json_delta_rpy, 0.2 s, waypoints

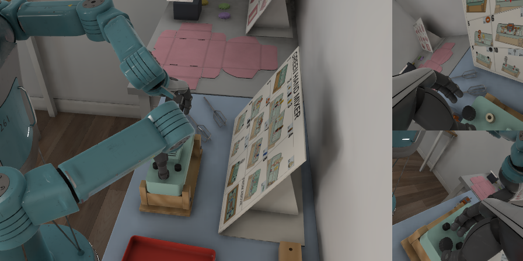R 535 -171 143, 0 0 -100, -13 99 0, 36, tips 15 22 124, 24 73 125, 6 72 125. L 565 0 143, 0 0 -100, -47 -88 0, 51, tips 15 -14 125, 24 -80 126, 7 -80 126. Base. Camera 603 -784 768, 1 76 -65, 100 -2 -1

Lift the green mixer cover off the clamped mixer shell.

{"right": {"position": {"x": -1.1, "y": -11.1, "z": 6.0}, "rotation": {"roll": 0.0, "pitch": 0.0, "yaw": -12.5}, "grip": 0.38, "thumb": {"thumb_x": -0.5, "thumb_y": 0.0, "thumb_z": 0.0}, "index": {"index_x": 0.0, "index_y": 0.1, "index_z": 0.0}, "middle": {"middle_x": 0.0, "middle_y": 0.1, "middle_z": 0.0}}, "left": {"position": {"x": -1.7, "y": -15.6, "z": 3.0}, "rotation": {"roll": -0.2, "pitch": 0.4, "yaw": -12.5}, "grip": 0.56, "thumb": {"thumb_x": 0.1, "thumb_y": 1.8, "thumb_z": 0.2}, "index": {"index_x": 0.0, "index_y": -1.4, "index_z": 0.0}, "middle": {"middle_x": 0.3, "middle_y": -1.2, "middle_z": -0.1}}, "base": {"forward": 0.2, "left": 0.0, "turn_left": 0.0}}
